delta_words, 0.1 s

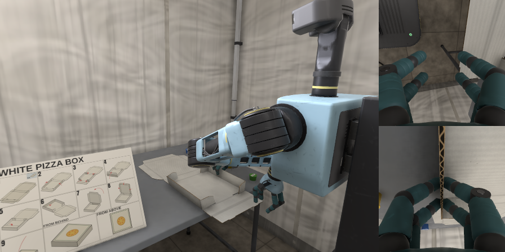R 157 513 1125, -31 89 33, -80 -5 -60, 0, tips 19 -5 130, 19 6 131, -19 6 130, -19 -6 131. L 309 504 793, -14 97 19, -58 -24 78, 43, tips 18 30 131, 19 -29 131, -19 -30 131, -19 29 131. Base. Camera 548, 0 23 97, 100 -1 0

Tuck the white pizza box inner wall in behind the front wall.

R left 2 down 1 near 1 tipaway 3 tipright 3t500528480i500460464m500461465r500540464 L right 0 tipaway 0 open 1t500500500i500500500m500499500r500500500 B500500500
